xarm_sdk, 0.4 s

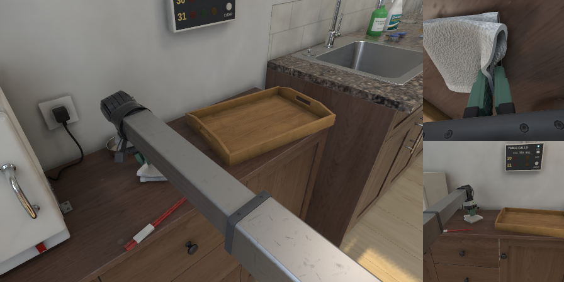R 1108 8 31, -12 -19 -97, 53 82 -23, 8. Camera 487 239 530, 65 -50 -57, -63 -78 -3
arm.set_servo_cartesian([1108.4, 8.1, 30.8, -167.0, 0.1, 147.4])
arm.set_gripper_position(68)

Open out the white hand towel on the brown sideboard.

arm.set_servo_cartesian([1105.3, 2.0, 56.2, -171.5, 0.0, 147.3])
arm.set_gripper_position(48)
